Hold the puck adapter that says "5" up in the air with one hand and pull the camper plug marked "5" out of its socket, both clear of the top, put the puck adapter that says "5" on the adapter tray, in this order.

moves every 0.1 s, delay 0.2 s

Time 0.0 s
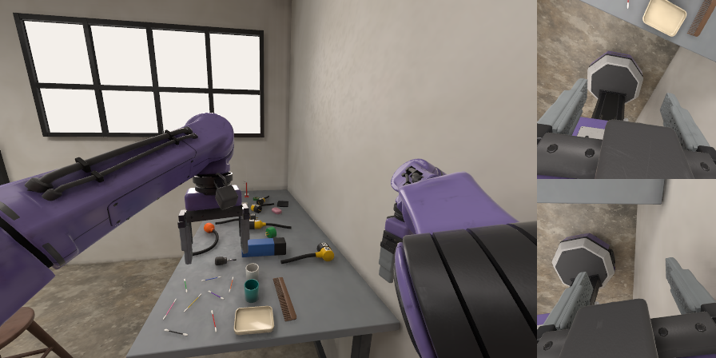C511 R577574341500600500595500531094e533523270 L474554329500600500595500531094e445532257

hold
R500498500 L500498500
R500493500e500493500 L500492500e500493500
R500485500e500484500 L500485500e500484500
R500476500e500476500 L500476500e500476500
R500468499e501472499 L500468499e502474502
R500465499e502471499 L500465499e504474503
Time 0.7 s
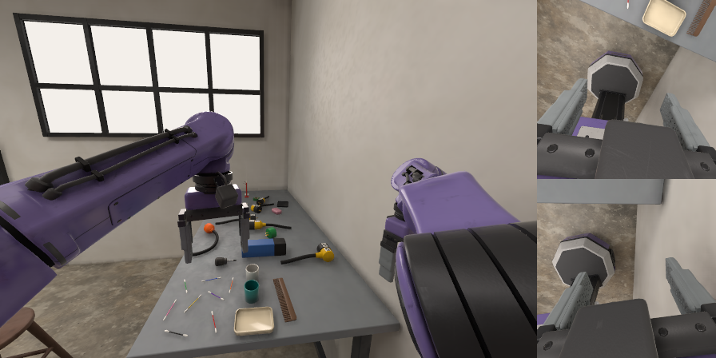C511 R577574341500600500595500531094e533523270 L474554329500600500595500531094e445533257

R500467500e501471499 L500467500e503474502
R500470500e501471500 L500470500e502473501
R500472500e500472500 L500472500e500472500
R499473500e500472500 L500473500e500472500
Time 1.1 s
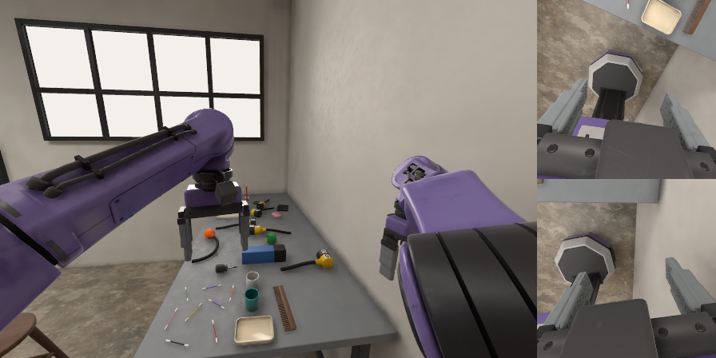C511 R577573341500600500595500531094e533523270 L474552329500600500595500531094e446533258

R500472500e500472500 L500472500e500472500
R500472500e500472500 L500472500e500472500
R500472500e500472500 L500472500e500472500
R500473500e500472500 L500473500e500472500
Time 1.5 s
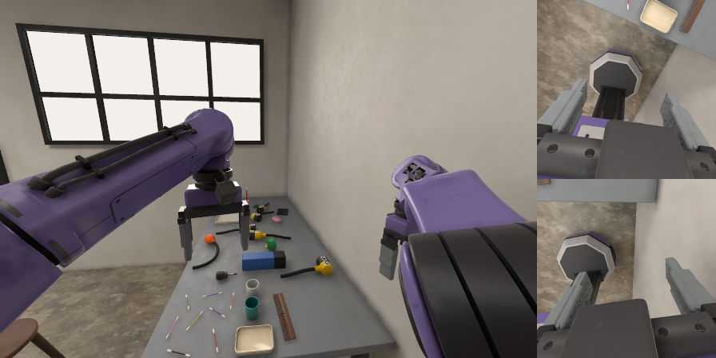C511 R577573341500600500595500531094e534522270 L474552329500600500595500531094e446532258

R500476500e499473501 L499476500e498471498
R500482500e497476501 L499482500e496472497
Le496481497
L500495500
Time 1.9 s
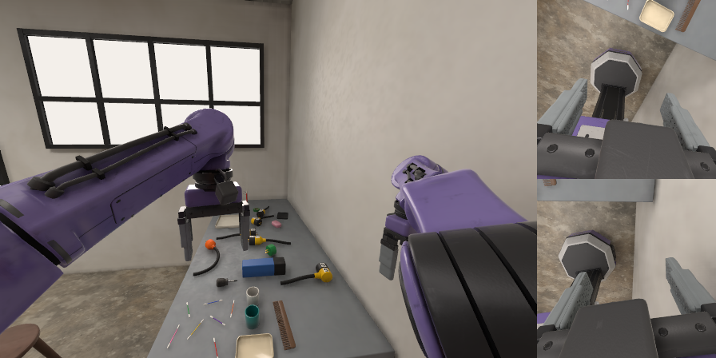C511 R577573341500600500595500531094e534522270 L474553329500600500595500531094e446532258

hold
hold
hold
hold
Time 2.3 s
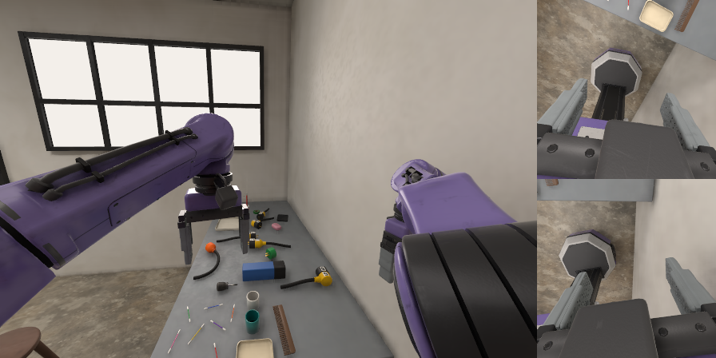C511 R577575341500600500595500531094e533523270 L474554329500600500595500531094e445532257

hold
Re505497496
Re512493492
Re516491490
hold
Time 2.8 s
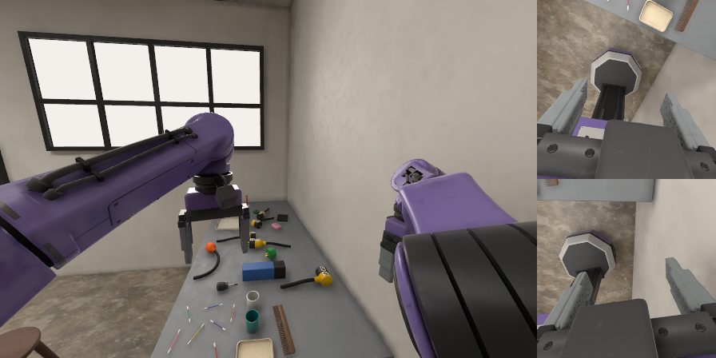C511 R577574341500600500595500531094e533523270 L474554329500600500595500531094e446532257

hold
hold
hold
hold
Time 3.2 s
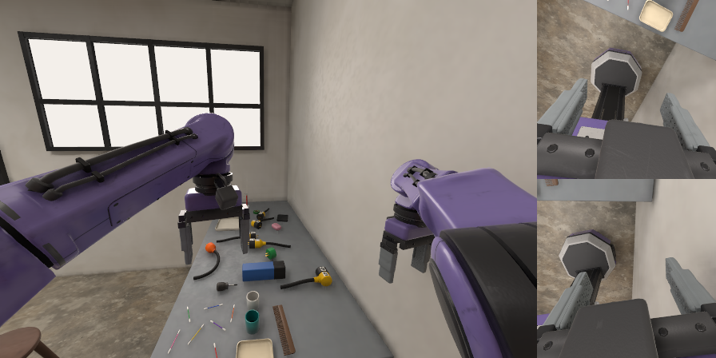C511 R577575341500600500595500531094e537521268 L474554329500600500595500531094e445532257

hold
B502500500
B510500499
B523500498
B536500498
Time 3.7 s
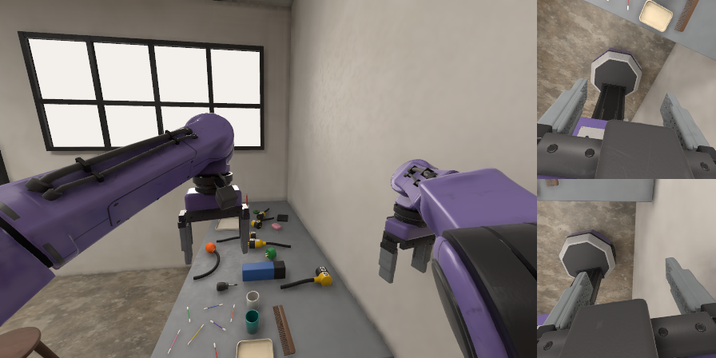C511 R577575341500600500595500531094e537521268 L474554329500600500595500531094e445532258

L498503506 B548500497
B557500496
R499500502 B563500495
B565500495
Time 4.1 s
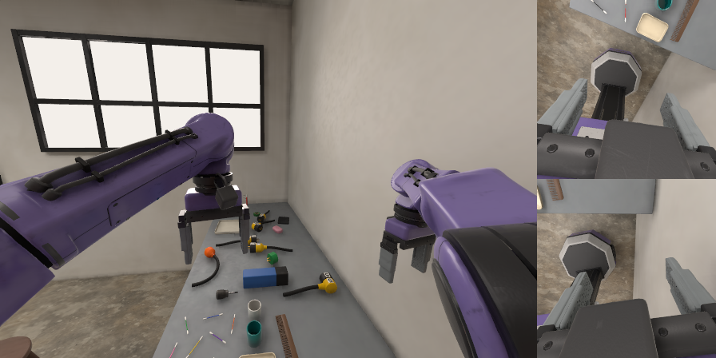C511 R577575342500600500595500531094e537521268 L474554329500600500595500531094e445532258

B564500495
B560500496
B553500496
B543500497
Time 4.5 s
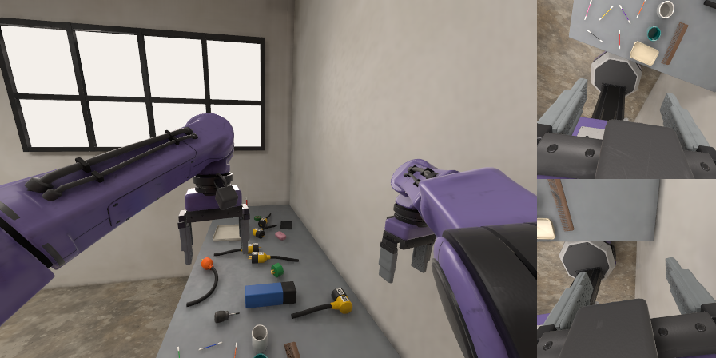C511 R577575341500600500595500531094e537521267 L474554329500600500595500531094e445532257

B531500497
B517500499
hold
hold
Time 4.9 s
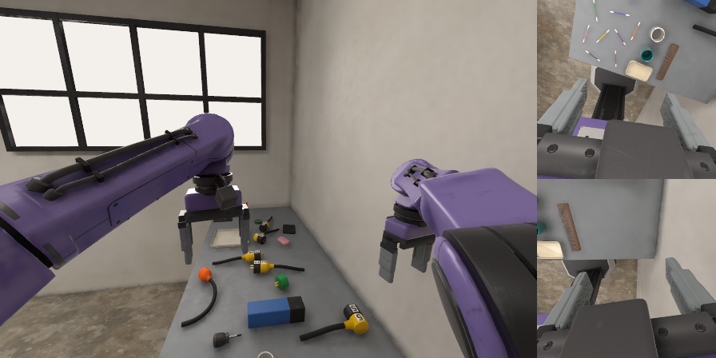C512 R577575341500600500595500531094e538521266 L474555329500600499595500531094e446532256

hold
hold
hold
hold
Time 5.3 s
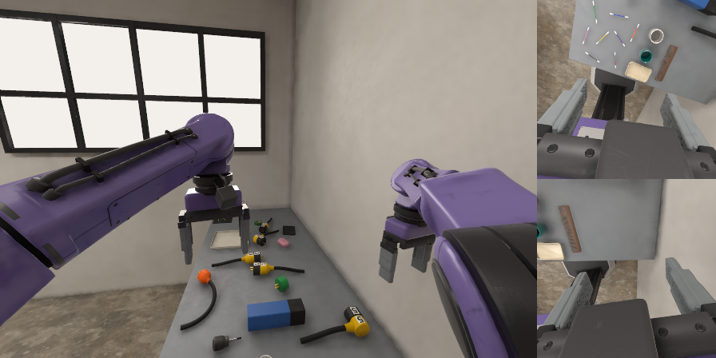C511 R577574342500600500595500531094e537521268 L474554329500600500595500531094e445532258

hold
hold
hold
hold
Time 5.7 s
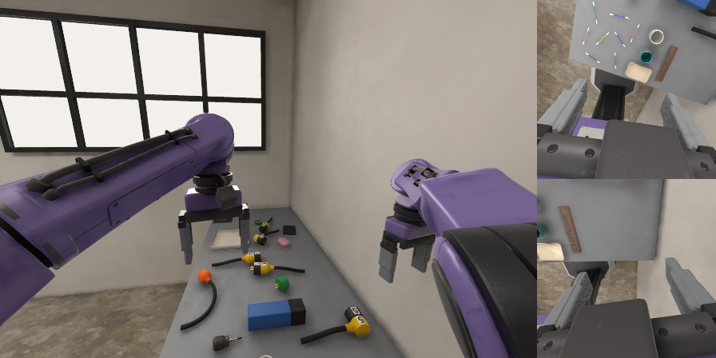C511 R577575341500600500595500531094e537521267 L474554329500600500595500531094e445532257

hold
R500511508499501499490 L500501500500501500482
R500523517498502498500 L501501500500502501500
R500539529496503497500 L502503500501504502500
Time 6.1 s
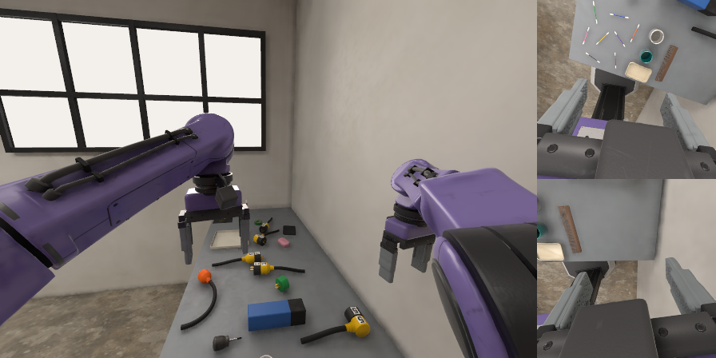C511 R577575341500600500595500531094e537521267 L474554329500600500595500531094e445532257

R500549537495504496500 L503504502501506503500
R500555542494505495500e499523550 L503505502501508503500
R500557542495505495500e499528552 L503506502501509504500
R500557542495505495500 L503506501501510504500
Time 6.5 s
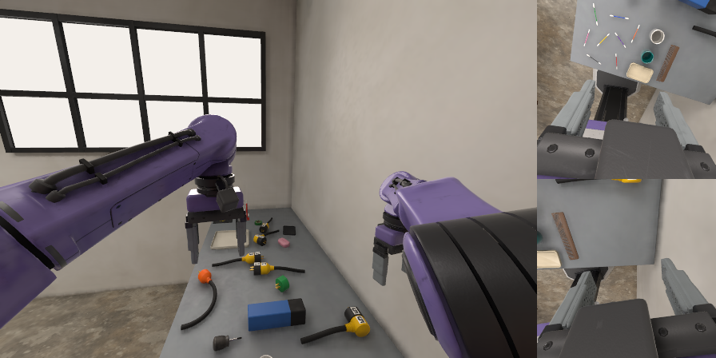C511 R577584349503600496596499529084e538524276 L475555329498600501596501528076e446532257

R499557542495505495500 L503506501501510504500
R500558543495505495500 L504506501501510504500
R500558543495505495500 L504506501501509504500
R500558543495505495500 L504506501501509503500
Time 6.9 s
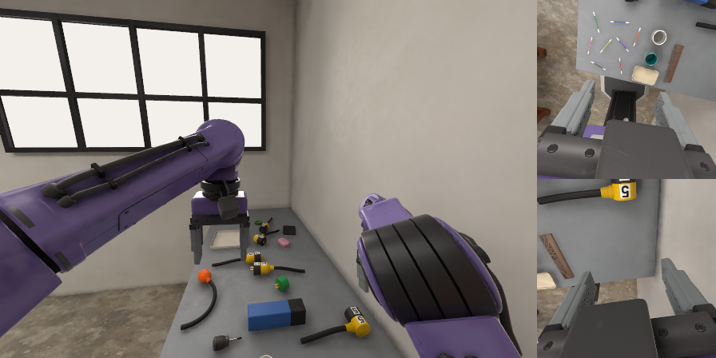C511 R577602362508599489597495524084e538533293 L476557329494600502598505518076e447532257

R499557543496504495500 L503505501501508503500
R499557542496504495500 L503504501501507503500
R499554541496504495500 L502504501501506503500
R500546534496504496500
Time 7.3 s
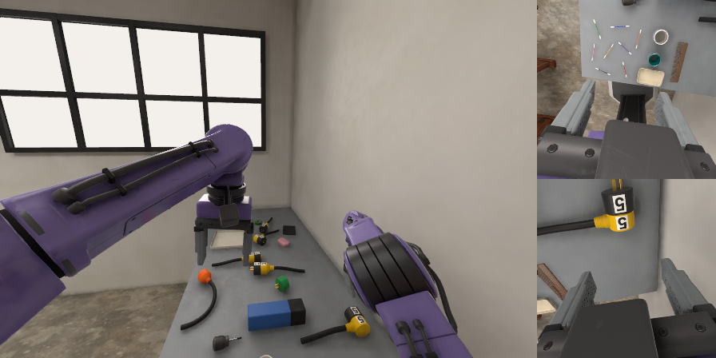C511 R577620376513598482598491519084e542548309 L477559330491599504599509508076e447532256

R500535526497503497500 L501502500500503501500
R501521515499502498500
hold
hold
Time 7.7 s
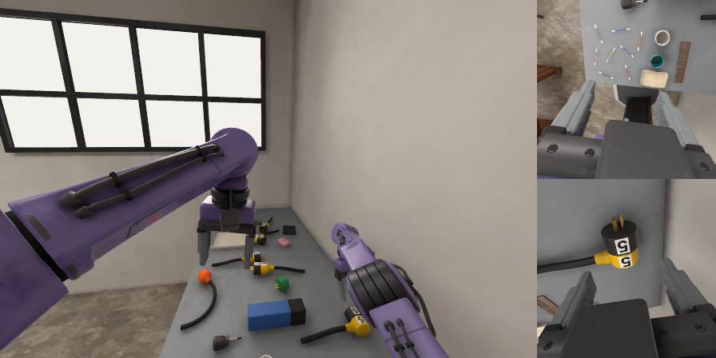C511 R577636387516596476598487515084e550568319 L478560330488599505599511503076e447532256

hold
L500500500
hold
R500508499
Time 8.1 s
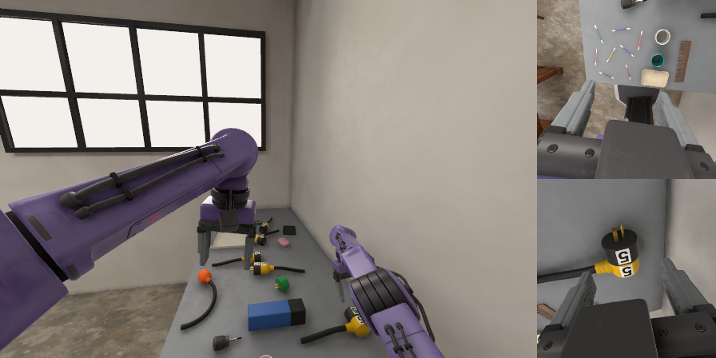C511 R577638389517596476598486515084e552572321 L478560330488599505599511502076e447532256

R500521497
R501536494e491512502
R503546493
R504545494
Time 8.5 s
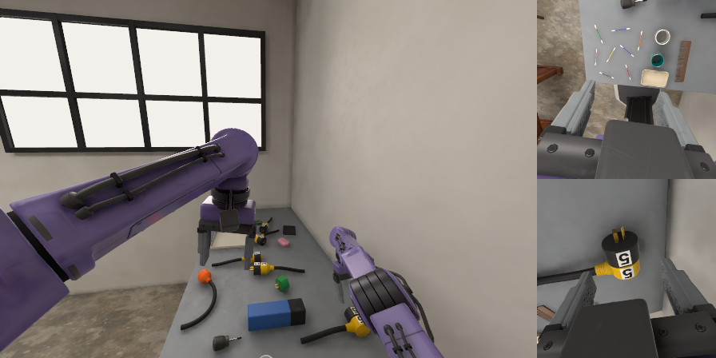C511 R577640389517596476598486515084e552572321 L478560330488599505599511502076e447532256

R503538495
R502527496
R501517498501500500500
R500509499501500500460
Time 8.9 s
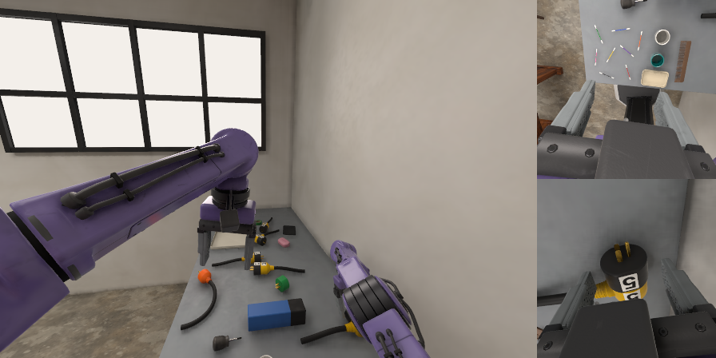C511 R578655387517596476598486515084e550578322 L478560330488599505599511502076e447532256

R500504500501500500460
R500502500500500500460
R500502500500501500490
R500502500500501500490
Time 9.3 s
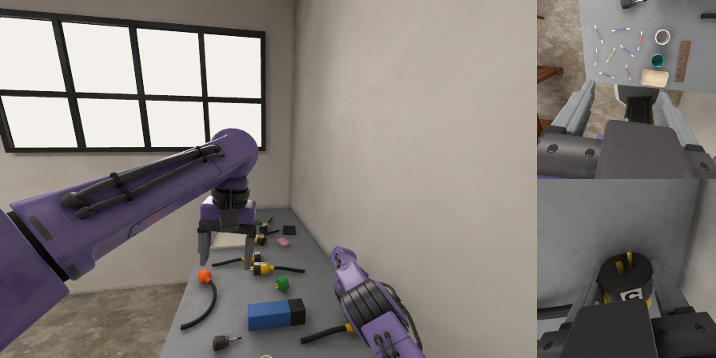C511 R578659386517596477598486515059e550580322 L478560330488599505599511502076e448532256

R500502500500500500490
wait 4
R499488499 L502503501501504502500
R497473499 L504505502501509504500
R495453498 L506508502502514506500
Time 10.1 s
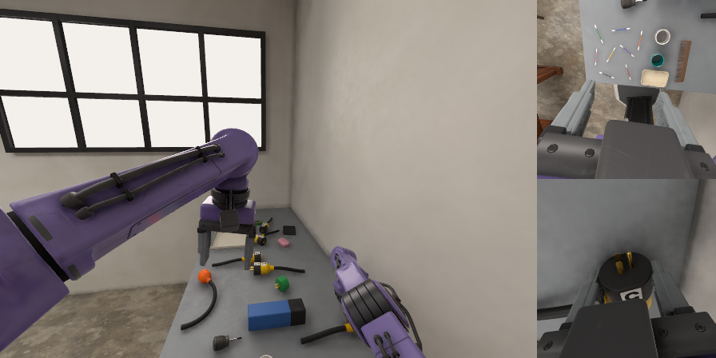C511 R578659387517596477598486514059e550580322 L478560330488599505599511502076e448532257

R492441496500501500500 L507510501503518507500
R486435492498505500500 L507511501503520508500
R478438488496509500500e493470490 L508512502503521508500
R470449483493514501500e492478491 L509513504503521508500
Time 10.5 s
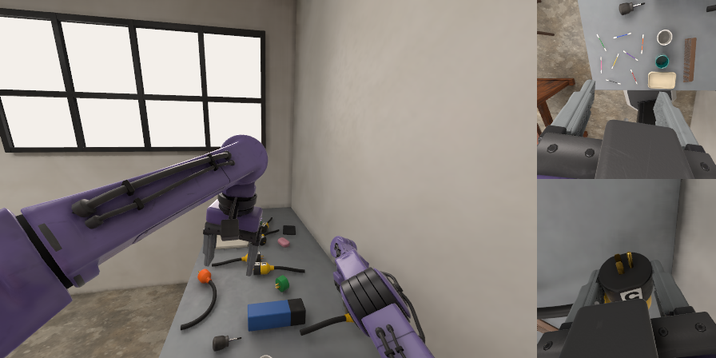C511 R577648386517596477598486514059e548572320 L479562331484598509598517490076e448531255

R464463480491518501500 L509513505503521508500
R461473477490521501500 L509513504503521509500e496499500
R459479477490522501500 L509512503503521509500
R458480476490522501500 L510512503503521509500
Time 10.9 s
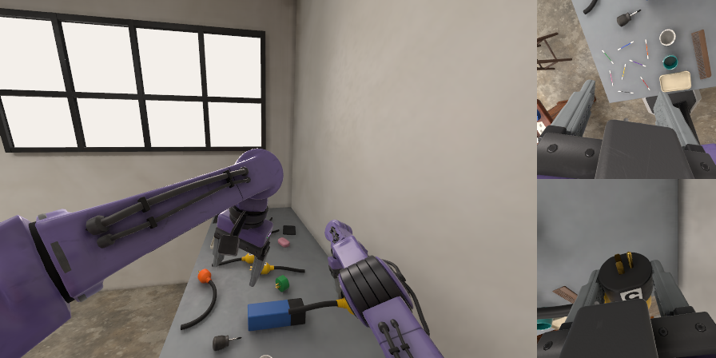C511 R569631382514595470599487502059e545563317 L482566332478596516591526468076e448531255

R458481476490523501500 L510512504503521508500
R458481476490523501500 L510512504503521508500
R458481477490523501500 L510512504503522508500
R457481477490522501500 L510512503503522508500
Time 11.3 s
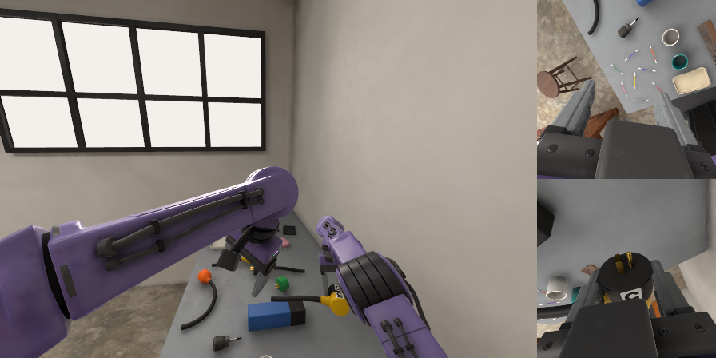C511 R554624373503591458596486477059e543559315 L485571334473593526576537447076e447531255

R457481478490522501500 L510512503503521508500
R456481478490523502500 L510513503503521509500
R457481478490523502500e496485490 L510512504503521509500e493503504
R457481478490523502500 L511513504503521509500
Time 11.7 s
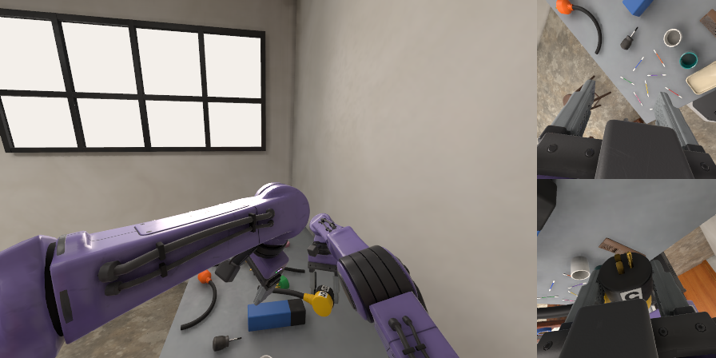C511 R541619366491586449588483455059e542554312 L489575335472589535558545432076e446531255

R457481478490523501500 L511512504503521508500
R456481479490523501500 L511512503503521508500
R457481479490523501500 L511512503503522508500
R457481479490523502500 L511512503503522508500
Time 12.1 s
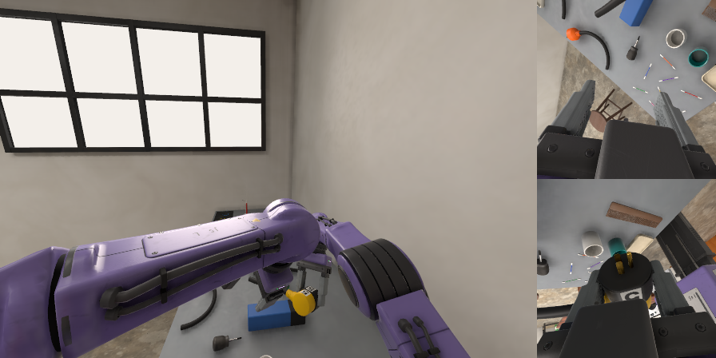C511 R527613359477580445574478437059e540549308 L492579336472585544536552422076e444532256

R457481480490522502500e493482482 L511512503503521508500
R457481480491522502500 L511512503503521508500
R459481481491521501500 L511512503503519508500e492506507
R466484484492518501500 L509510503503516507500
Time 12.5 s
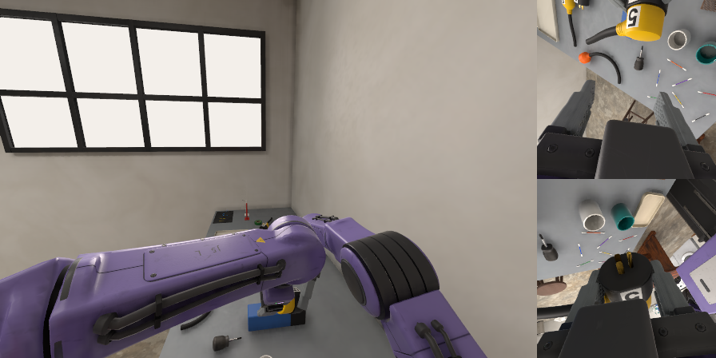C511 R514607353462574445557471423059e539543304 L496583338476581553512557418076e442532257

R474488488494514501500 L507507502502512505500
L504504501501508503500
R493496497498504501500
hold
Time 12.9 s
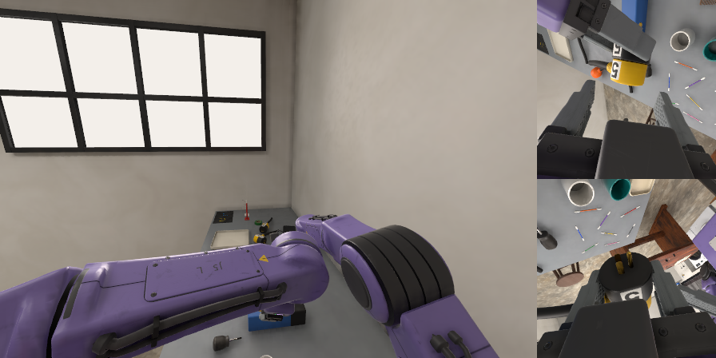C511 R503603348451570447541465416059e536538298 L499586339480578559493559419076e440534260

hold
hold
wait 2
L497508505500499498500
L494517511501499497500
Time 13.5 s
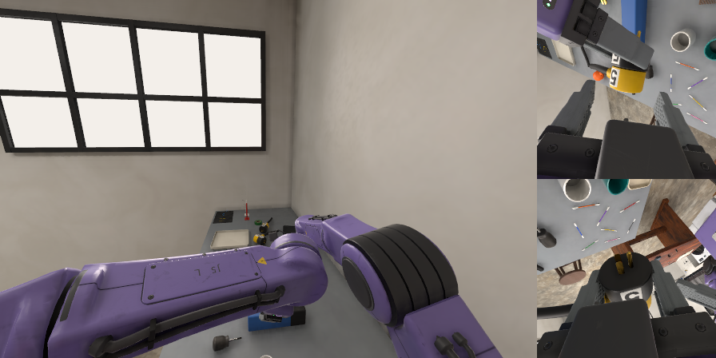C511 R502602347450569447540464415059e536537297 L499587339481578559491559420076e439534260

L492526517
L492529520
L494526518500500499500e499514514
L496520515e499513512
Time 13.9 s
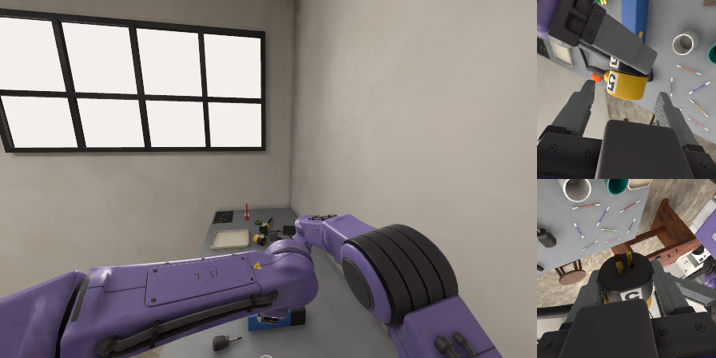C511 R502602347450569447540464415059e536537297 L497592342482578560493560420076e439536261

L497513509
L498507505500500500460
L499503502500500500460
L500501501500500500460
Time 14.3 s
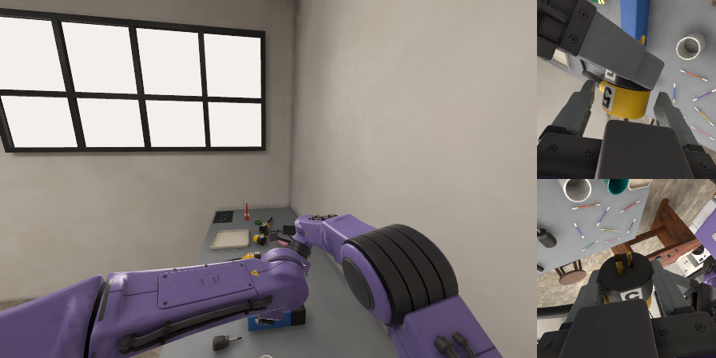C511 R502602347450569447540464416059e536537297 L495598347483578560493559420076e438540265

L500501500500500500490
L500501500500500500490
L500501500500500500490
hold
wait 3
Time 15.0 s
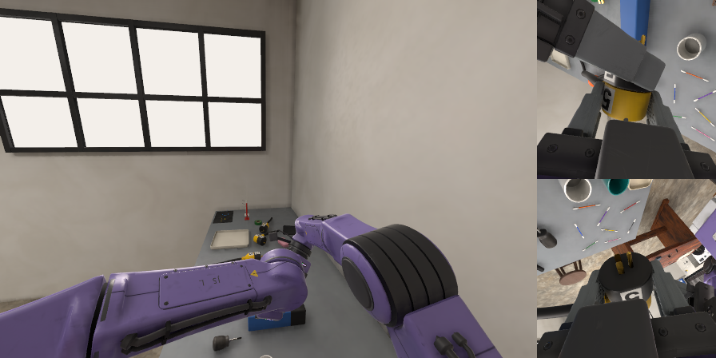C511 R502602347450569448540464415059e536537297 L495599347483578560493559420054e438540266

R502499501501500500500 L498498499500499501500
R505500501501500499500 L496497498501498502500
R505500501500503497500 L495496497501496503500
R506500501499505497500 L495496497502495503500
R505501502501500499500 L495496498500499501500
R505501503503494501500 L495497499499503500500
R505501503501498499500 L494497499500500501500
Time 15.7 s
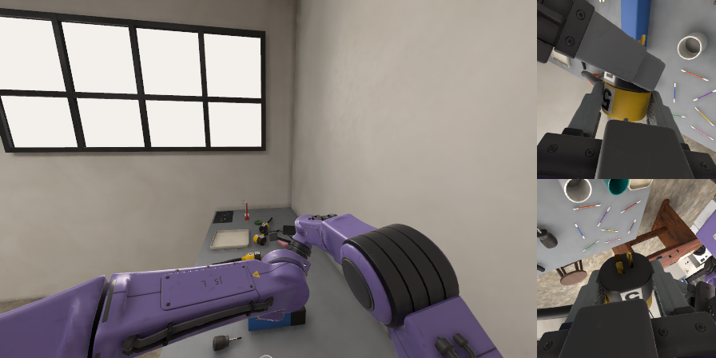C511 R502602347450569448539464415059e536537296 L495599347482578560494560420054e439540265

R505501502499504497500 L495496498501496502500
R505501502500502498500 L495496498500499502500
R506500501502496500500e498503502 L496496498499503500500
R506500502501499499500 L495496498500500501500
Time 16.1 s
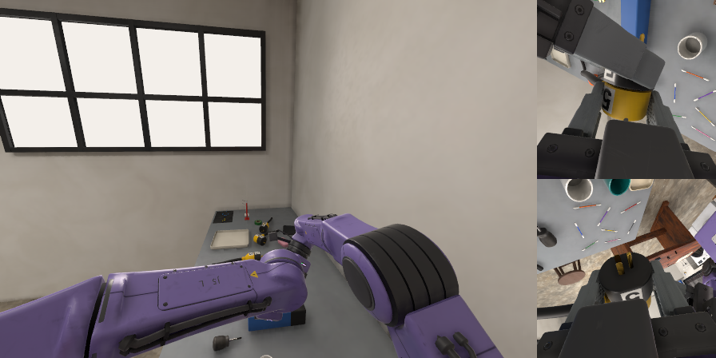C511 R502602347450569448540465415059e537537297 L495599347482578560494560420054e439539265

R505501502499504497500 L495496498501496503500
R505501502500501498500 L494496498500498502500e499499500
R506501502502496500500 L495496499499502501500
R506500502501499499500 L495496498500500501500
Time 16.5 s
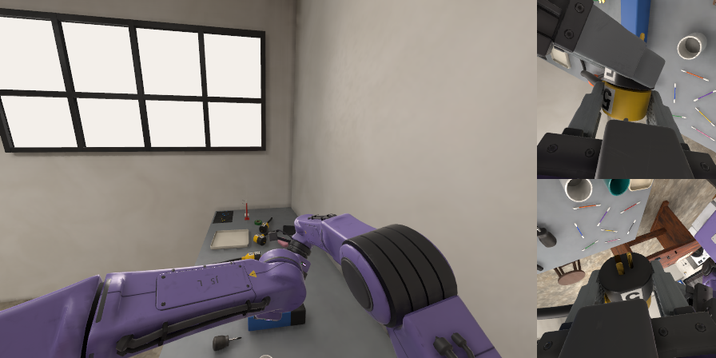C511 R502602347450569448540465415059e536537297 L495598347482578560494560420054e439539265

R505501502499505497500 L495496498501496503500
R505501502500502498500 L494496498500498502500
R506501502502496500500 L495496499499502500500
R506501502501499499500 L495496498500500501500
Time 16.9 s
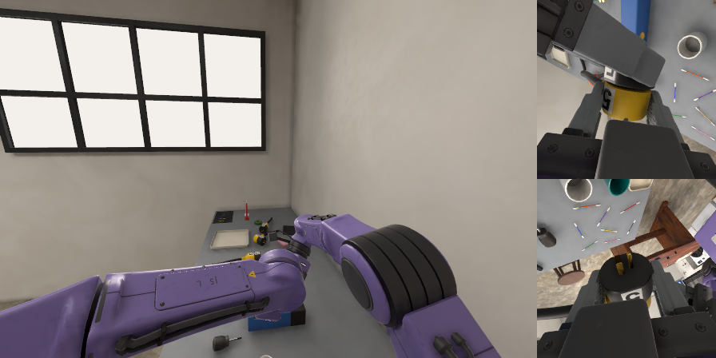C511 R502602347451569447541465416059e536537297 L495599347483578560493560420054e438540265

R505501502499504497500 L495496498501496503500
R505501502500502498500 L495496498500498502500
R506501502502496500500e498503502 L495496499499502500500
R506501501501499499500 L495496498500500501500
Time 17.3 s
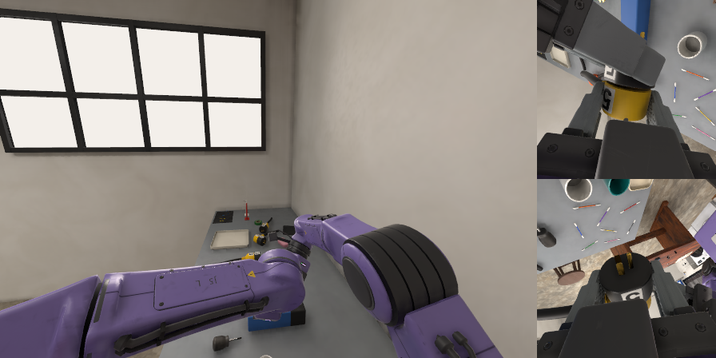C511 R502603347450569447540465416059e537537297 L494598347482578560494560420054e438540265

R505501502499504497500 L495496498501496503500
R505501502500502498500 L494496498500498502500
R506501502502496500500 L495496499499502500500
R506501502501499499500 L495496498500500501500
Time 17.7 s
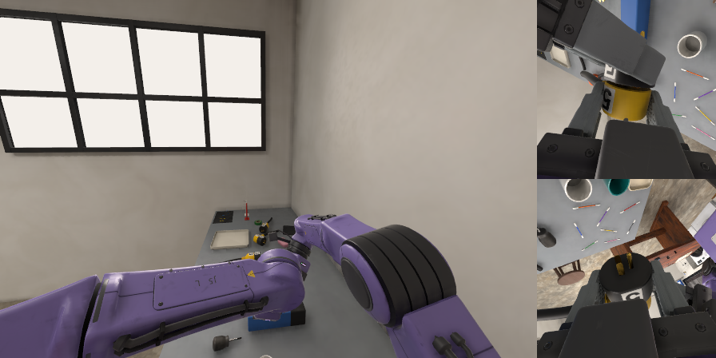C511 R502603347450569447540465416059e536537297 L494598347482578560494560420054e438539265

R505501502500504497500 L495496498501496503500e504498498
R505501502501502498500 L494496498500498502500e499499499
R506501502502497500500 L494495499499502500500e491502501
R506501501501500499500 L494495498500500501500
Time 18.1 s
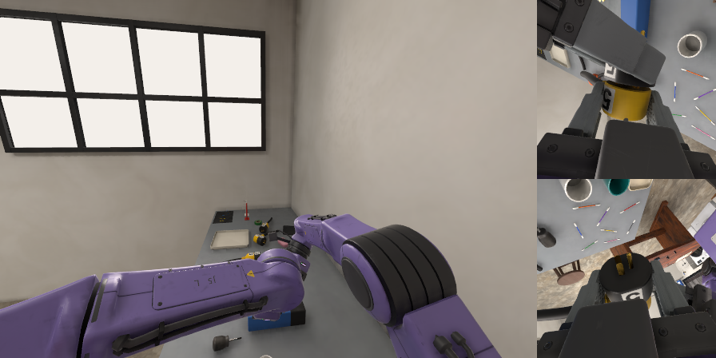C511 R502603347451569447541465416059e536537297 L494598347482578560494560420054e438539265

R506501501499504497500 L494495497501496503500
R506501502501501498500 L493496498500498502500
R506501502503495500500 L493495499499502500500
R506501502502496500500 L493496499499502500500
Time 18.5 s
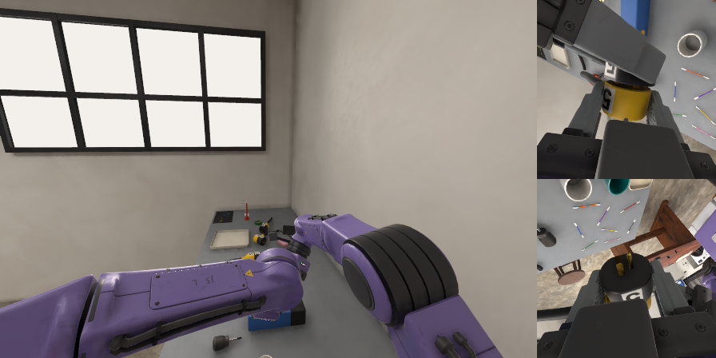C511 R502602347450569448540465415059e536537297 L494598347483578560493560420054e437539265

R506502502501500499500 L493496499500499502500
R506502502500502498500
L495495498
L495495498
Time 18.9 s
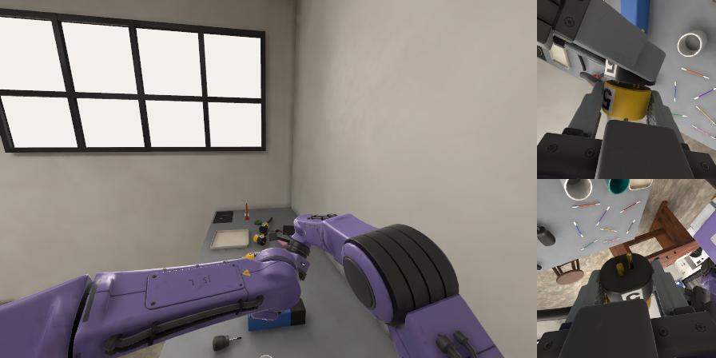C511 R502602347451569447542466416059e537537297 L493598347484579560493559420054e436539265

R507501502
hold
hold
R507501502499504496500e496500498 L495496498501495503500
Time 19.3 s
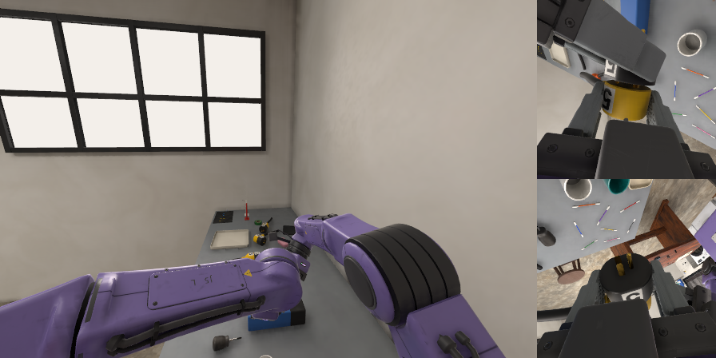C511 R502602347450569447541465416059e537537297 L493598347483578560493559420054e436539265

R507501502499506496500 L496496498502494504500
R507501502501500498500 L496496499500498502500
R506501503503495501500 L494496500499503500500
R506501502501498499500 L494496499500500501500
